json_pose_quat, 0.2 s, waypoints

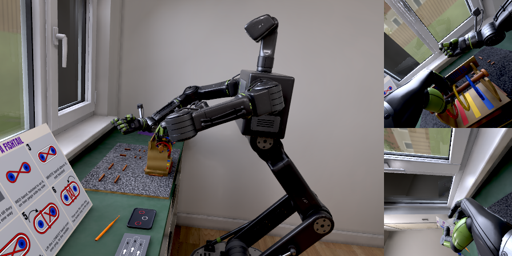R 605 -33 211, -2 89 46, 91 21 -36, 11, tips 17 28 106, 18 65 108, 7 43 74, -10 40 66, -21 39 59. L 407 11 134, 26 -5 -96, -96 5 -26, 9, tips 15 -34 125, 24 -59 125, 6 -58 125, -10 -43 56, -22 -42 51. Base. Camera 285 1239 515, 1 -97 -24, -99 -3 10
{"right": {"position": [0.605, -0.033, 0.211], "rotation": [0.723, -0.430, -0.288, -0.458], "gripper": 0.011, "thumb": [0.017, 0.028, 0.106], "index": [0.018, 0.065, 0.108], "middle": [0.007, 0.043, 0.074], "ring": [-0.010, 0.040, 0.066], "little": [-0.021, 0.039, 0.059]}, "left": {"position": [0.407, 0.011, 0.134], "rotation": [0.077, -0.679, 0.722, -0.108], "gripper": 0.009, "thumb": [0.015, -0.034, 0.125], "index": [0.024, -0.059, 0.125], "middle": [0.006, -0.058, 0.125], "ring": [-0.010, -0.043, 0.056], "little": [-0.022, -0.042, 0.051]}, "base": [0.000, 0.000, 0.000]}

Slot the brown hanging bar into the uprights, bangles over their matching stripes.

{"right": {"ring": [-0.010, 0.040, 0.065]}, "left": {"position": [0.406, 0.011, 0.124], "rotation": [0.077, -0.679, 0.722, -0.109], "gripper": 0.000, "thumb": [0.015, -0.046, 0.121], "index": [0.022, -0.054, 0.123], "middle": [0.006, -0.051, 0.122], "ring": [-0.010, -0.043, 0.055], "little": [-0.021, -0.041, 0.052]}}
